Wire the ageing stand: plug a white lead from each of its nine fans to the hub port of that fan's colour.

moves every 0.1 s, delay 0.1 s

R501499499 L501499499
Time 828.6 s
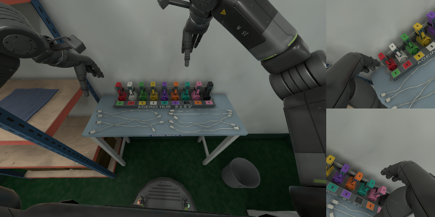C549 R521545362500600500505500600096t515488623i521606624m504606625r487607622l472604602e583534306 L431560338500600500495500400096t515512623i521394624m504394625r487393622l472396602e372550276

B501499505
B504498519
B508497538
B511496555
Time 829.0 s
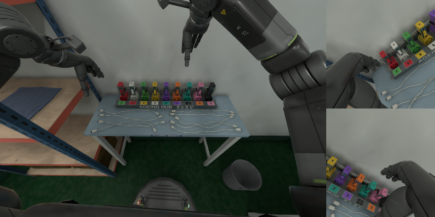C549 R521544362500600500505500600096t515488623i521606624m504606625r487607622l472604602e584534305 L431560339500600500495500400096t515512623i521394624m504394625r487393622l472396602e373550278

B513495563
B513494564
B512495559
B510496547
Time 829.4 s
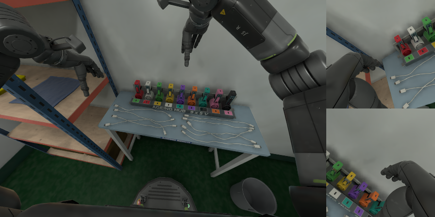C549 R521545362500600499505501600096t515488623i521606624m504606625r487607622l472604602e584534304 L431560338500600500495500400096t515512623i521394624m504394625r487393622l472396602e373550278

B507497531
hold
hold
hold
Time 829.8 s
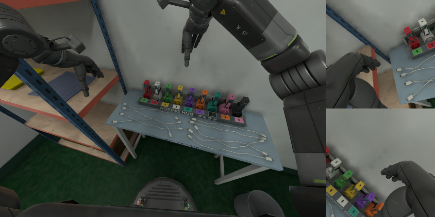C549 R521545362500600499505500600096t515488623i521606624m504606625r487607622l472604602e582533306 L431560338500600500495500400096t515512623i521394624m504394625r487393622l472396602e372550276

hold
hold
hold
R501499499 Lm500503500
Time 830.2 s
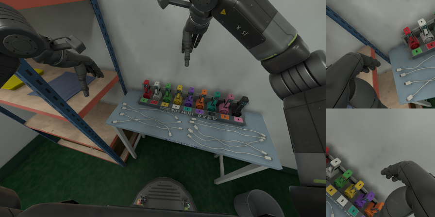C549 R521544362500600500505500600096t515488623i521606624m504606625r487607622l472604602e583534307 L431560338500600500495500400096t515512623i521394624m504394625r487393622l472396602e372550276

Li498500500m500520498r500513502l500503502
Li496500500m500547483r500546492l502524507
Li495500500m502557459r502562468l506556494
Li496500500m502541454r503552450l507562465
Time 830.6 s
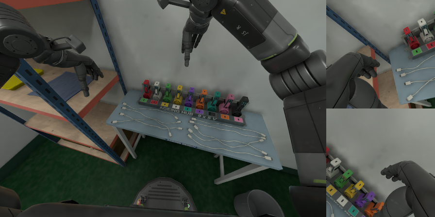C549 R521544362500600500505500600096t515488623i521606624m504606625r487607622l472604602e583533307 L431560338500600500495500400086t515512623i518395624m504428617r487423621l473409608e372550276

Lm502517466r502523453l505539452
Lr501505474l501511465
Lm500501495l500498486
Lr500499497l501500496
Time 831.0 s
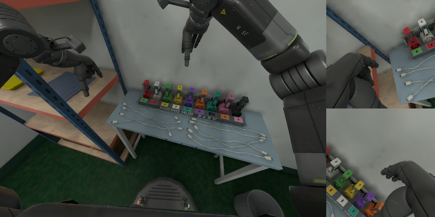C549 R521544362500600500505500600096t515488623i521606624m504606625r487607622l472604602e583533306 L431560338500600500495500400072t515512623i515395624m506456576r490460568l478461563e372550276

Rm500497500 Lm500500499r500500498
Ri498500500m500480498r500487501l500497502 Ll500500498
Ri496500500m500453483r500460494l502476507
Ri495500500m502443459r502438468l506444494 Ll500500499
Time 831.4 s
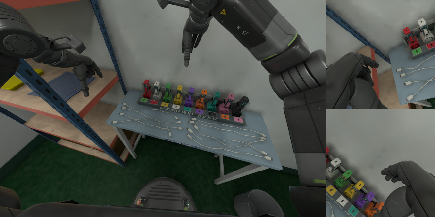C549 R521544362500600500505500600096t515488623i520606624m504595625r487600622l472603603e583533307 L431560338500600500495500400072t515512623i515395624m506456574r490460566l479461560e372550276

Ri496500500m502459454r503447450l507438465
Rm502483466r502473452l505460454
Rr501495473l502489463
Rm500499495l500500487
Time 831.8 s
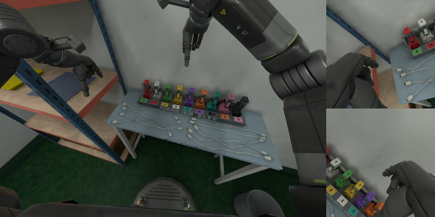C549 R521544362500600500505500600072t515488623i516605624m506544577r490539572l479538569e583533307 L431560338500600500495500400072t515512623i515395624m506456574r490460566l479461560e372550276

Rr500501497l501500497
Rm500500499l500500498
Rr500500499l500501497 L502501499500501499500
L504505500499502497500e499506498
L506510500499503496500e499513498
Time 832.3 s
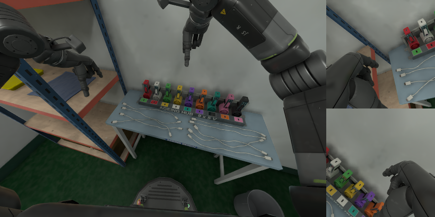C549 R521544362500600500505500600072t515488623i515605624m506544574r490540566l479539561e583533306 L431560338501600500495500400072t515512623i515395624m506456574r490460566l479461560e372550276

L507514501499504494500e500515497
L508517501498505493500e499517495
L507518501498505491500e499520493
L507520500498505491500e498522491
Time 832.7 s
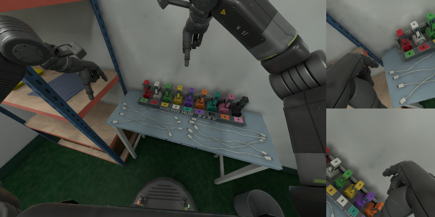C549 R521544362500600500505500600072t515488623i515605624m506544574r490540566l478539560e583533307 L434566339508600497489498401072t515512623i515395624m506456574r490460566l479461560e372556275

L506520500499504490500e498522489
L505519500499503490500e498520488
L503519499499502491500e498519486
L502516499500502492500e498516486
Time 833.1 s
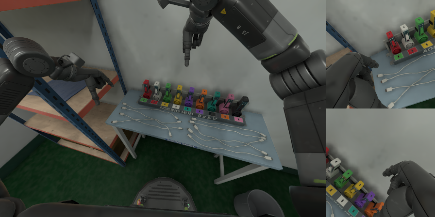C549 R521544362500600500505500600072t515488623i515605624m506544574r490540566l478539560e583533306 L437574339522597494483498401072t515512623i515395624m506456574r490460566l479461560e371564271

L501514499500501493500e498514487
L500512499500501494500e499512489
L500508499500500496500e499507492
L500505499500500498500e499505494
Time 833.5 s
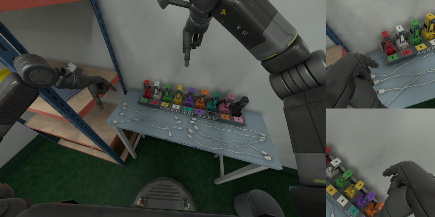C549 R521544362500600500505500600072t515488623i515605624m506544574r490540566l478539560e583534307 L437581340531595493481499402072t515512623i515395624m506456574r490460566l479461560e371570266

L500502498500500499500e499503496
hold
hold
hold
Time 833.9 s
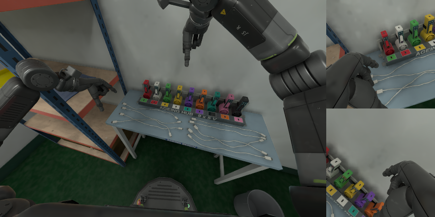C549 R521544362500600500505500600072t515488623i515605624m506544574r490540566l478539560e583534307 L437582339534594493481500402072t515512623i515395624m506456574r490460566l479461560e370572264

hold
hold
L502498499
L502497498
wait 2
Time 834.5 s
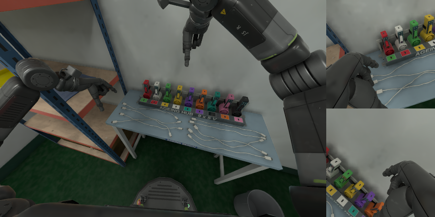C549 R521544362500600500505500600072t515488623i515605624m506544574r490540566l478539560e583533307 L437582339534594493481500402072t515512623i515395624m506456574r490460566l479461560e370572264

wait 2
R501500498500500501500
R499501498499499502500
R497503496498499504500
R494505495496499507500e504504499
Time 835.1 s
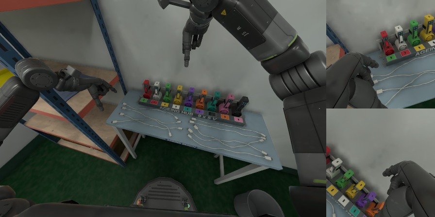C549 R521545362499600499504501600072t515488623i515605624m506544574r490540566l478539560e583534307 L437582339534594493481500402072t515512623i515395624m506456574r490460566l479461560e370572264

R491506492495498509500e504502499
R489507491494498512500e507504498
R487508488493498514500e506507499
R485508486491498516500e508510498
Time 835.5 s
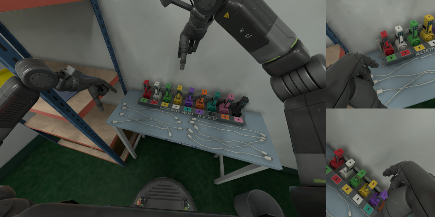C549 R516548359485598491501509600072t515488623i515605624m506544574r490540566l478539560e585535306 L437582339534594493481500402072t515512623i515395624m506456574r490460566l479461560e370571264

R482506484489498518500e506510499
R481505481486499521500e508510498
R480504478484500523500e510512497
R480498476483500525500e513512495
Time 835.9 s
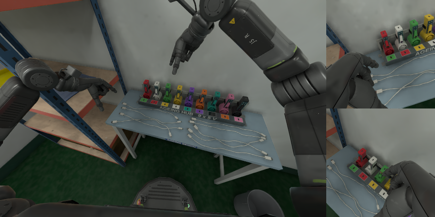C549 R507551351461588475495525597072t515488623i515605624m506544574r490540566l478539560e588540305 L437582339534594493481500402072t515512623i515395624m506456574r490460566l479461560e370572264

R481494474480501526500e511514496
R482489472477502527500e512515495
R483484472474503528500e514515493
R486478473471504530500e515515492
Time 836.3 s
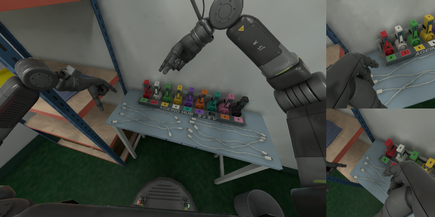C549 R498547340433558454484548586072t515488623i515605624m506544574r490540566l478539560e592545304 L437582339534594493481500402072t515512623i515395624m506456574r490460566l479461560e370572264

R491472476468504530500e514516492
R497466480465505530500e514519491
R502462484462506530500e514519490
R508460490460506530500e516517488
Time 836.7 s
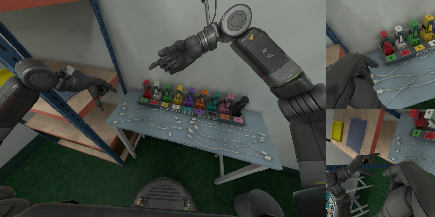C549 R493533331416502446463571560072t515488623i515605624m506544574r490540566l478539560e598551300 L437582339534594493481500402072t515512623i515395624m506456574r490460566l479461560e370572264

R514459497457505529500e516516487
R520461505455504529500e515517487
R525464512453504528500e515516486
R529469518451503527500e515516485
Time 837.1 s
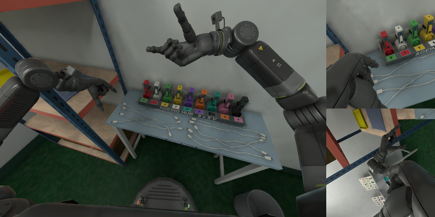C549 R500513333427436476433573511072t515488623i515605624m506544574r490540566l478539560e606559294 L437582339534594493481500402072t515512623i515395624m506456574r490460566l479461560e370571264

R533475524450502526500e513517485
R535485529448501526500e512517485
R536495534447501526500e512516484
R537506537445501525500e512516483
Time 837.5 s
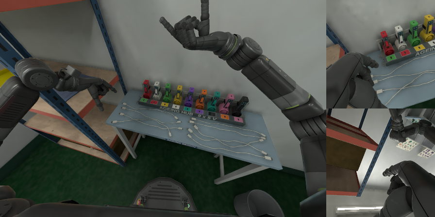C549 R513505345450417525414544475072t515488623i515605624m506544574r490540566l478539560e610563289 L437582339534594493481500402072t515512623i515395624m506456574r490460566l479461560e370571264

R539518540441501526500e512516482
R541531539439501526500
R543542536438501526500
R543548528440503526500
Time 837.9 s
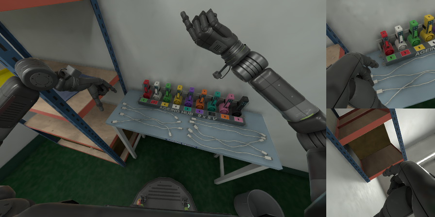C549 R529516364476452585408483464072t515488623i515605624m506544574r490540566l478539560e615569282 L437582339534594493481500402072t515512623i515395624m506456574r490460566l479461560e370571264

R541552518442504525500
R538552508446505524500
R537551500449507523500
R533549492453508522500
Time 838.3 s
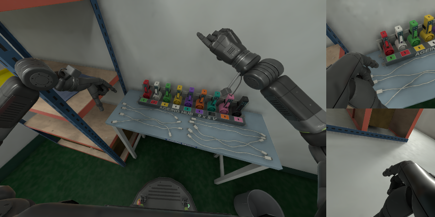C549 R546540371486522596422437503072t515488623i515605624m506544574r490540566l478539560e620573273 L437582339534594493481500402072t515512623i515395624m506456574r490460566l479461560e370571264

R531545486456510521500
R528541480458511520500e509501482
R525538476460511518500e508501483
R521535473464511516500e507500484
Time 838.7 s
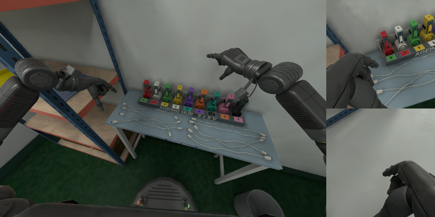C549 R558560364483570569446435553072t515488623i515605624m506544574r490540566l478539560e625574265 L437582339534594493481500402072t515512623i515395624m506456574r490460566l479461560e370571265

R518530471467512514500e507498485
R516526470469512513500e506498486
R514522470472511511500e505498488
R513519471474510509500e505497489
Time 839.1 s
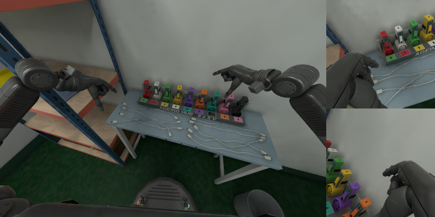C549 R565573351475590535468458585072t515488623i515605624m506544574r490540566l478539560e627574259 L437582339534594493481500402072t515512623i515395624m506456574r490460566l479461560e370572265

R511516472477510507500e504497491
R509512475480509505500e503498493
R508510478483508504500e503497493
R506507481486506503500e503497494
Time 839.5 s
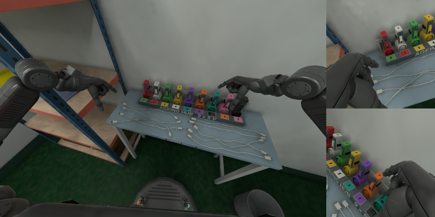C549 R569580340469595510483484597072t515488623i515605624m506544574r490540566l478539560e629573254 L437582339534594493481500402072t515512623i515395624m506456574r490460566l479461560e370572265

R505505484489505503500e502498495
R504504488491504502500
R503502492494503501500
R501501496
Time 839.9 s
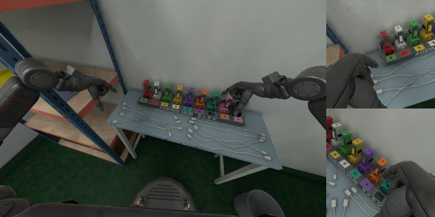C549 R570582333466594498491498600072t515488623i515605624m506544574r490540566l478539560e630572252 L437582339534594493481500402072t515512623i515395624m506456574r490460566l479461560e370572265

R500500498499500500500
hold
hold
hold
R493506503499504499500t500504501i500491501 L498509508501501503500t500496501i500509501
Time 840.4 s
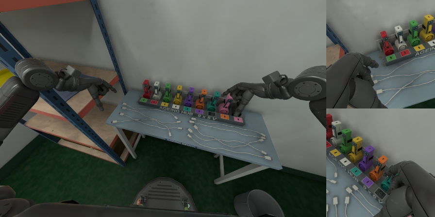C549 R571582332466594497491500600072t515488623i515605624m506544574r490540566l478539560e631571252 L437582339534594493481500402072t515512623i515395624m506456574r490460566l479461560e370572265

R487512505499508498500t500510501i500485501 L496519516503501506500t500490501i500515501
R482517506499510497500t500511501i500484497 L495524521503502508500t500489501i500516497
R483517506499510497500t500512500i500486490 L495523520503502508500t500488500i500514490
R482517505499510497500t500510495i501487483 L495523520503502508500t500490495i501513483
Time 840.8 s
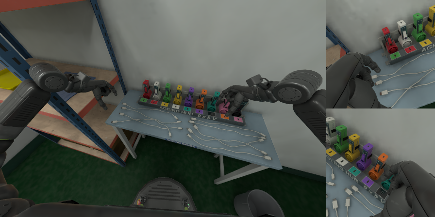C549 R566587334468595499502501600053t515498624i515589623m506544574r490540566l478539560e628574255 L435589345526596495479501402054t515502624i515411623m506456574r490460566l479461560e372574267

R482516505499511497500t500512489i501489486 L495523519504502507500t500488489i501511486
R482517505499511497500t501512483i501490492 L495522518503503507500t501488483i501510492
R483516505499510497500t501510486i501490498 L496521517503504507500t501490486i501510498
R483515505499510497500t501511492i501488500 L496520518503505507500t501489492i501511500
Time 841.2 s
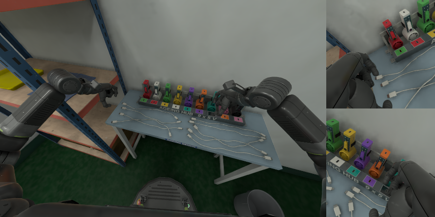C549 R559594337472596502517503599031t516513612i517574608m506544574r490540566l478539560e623580263 L433599353516599498475502403031t516487612i517426608m506456574r490460566l479461560e375578270

R483515505499510497500t500511497i501489500 L496520518503506507500t500489497i500505500
R483516505499510497500t501511499i501495500 L495520517503506507500t501489499i501504500
R483516504499510497500t501509500i501496500 L496519516503506507500t499499499i500502499
R483516504499510497500t501506500i500498500 L496519516503507506500t500497499i501508497m500500498r500499498l500500498
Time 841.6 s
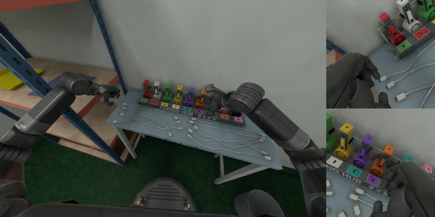C549 R552601339476597504530503595013t517526606i518563608m506544574r490540566l478539560e616586270 L430607361506600501467503406015t517474606i518434608m506456574r490460566l479461560e378581274

R483516504499510497500i500499500 L496518516503507506500t500502500i500501500m501500500r500499500l501500500
R483517505499510497500t500500499i501495498m500500499r500500499l501500499 L496518516503508506500t501498501m500500501
R482517505499510497500t500499500i500499500m501500500r501500500l501500500 L497518515503508506500t501497501m500500501r500500501l500500501
R483516505499510497500t500501500i500499500m501500500r501500500 L497517516503508506500t501495499i501504499m500500499r500500499l500500499
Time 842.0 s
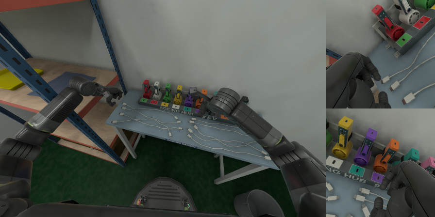C549 R545608341481598506544503590007t518530606i519560607m506544574r490540566l479539559e607591277 L428615368498600505456503410014t517474607i518436607m506457574r490459566l479461559e382584277

R483516505499510497500t500506498i500496498m500500499r500500499l500500499 L498517516503508506500t500498499i500499500m499500500r500501500l499500500
R483516504499510498500t500502500i500501500m499500500r499500500l499500500 L498516516502507506500t500499500i500499500m500500501l501500500
R483516504499510498500t500501500l499500500 L498516515502507505500m500500501r500500501l500500501
R484515504499510497500m500500501l500500501 L498514516502507505500
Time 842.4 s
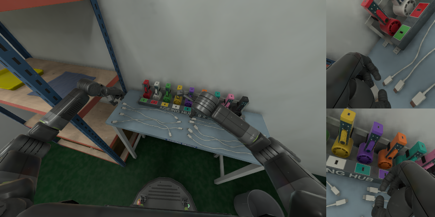C549 R538615343485599506556503583003t518533606i519559607m506544573r490540565l478539559e596596283 L427623374491599508447502415010t518471606i518436607m506457574r490460566l479461559e386586280

R484515505499509497500 L498514517502507504500
R485515505499509498500l501500500 L499512518502505504500
R485516505499509498500 L500512518502504503500
R484516506499509497500 L502510518502504503500
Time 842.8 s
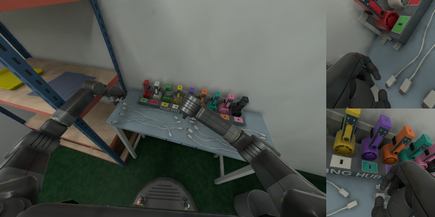C549 R532622346490599506567502575005t518532606i518561608m506544574r490540566l479539560e586599286 L426629382486598511440500420010t517471607i518435607m506457575r490460566l478461560e391587285

R484516507499509497500 L501510518502503502500
R485515508499508498500 L501506511501502501500
R487515509500507499500
R488514509500506499500e481499507
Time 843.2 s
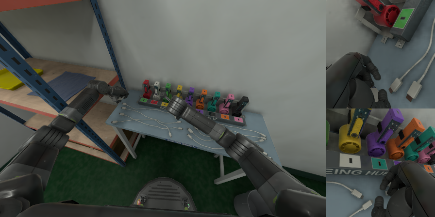C549 R525628349494600505575501566005t518532606i518561608m506544574r490540566l479539560e576601289 L426633388484598513437500423010t517471607i518435607m506457575r490460566l478461560e396588290

R489513508500505499500 L501498499
R494507506500504499500
hold
R501499500500500500500
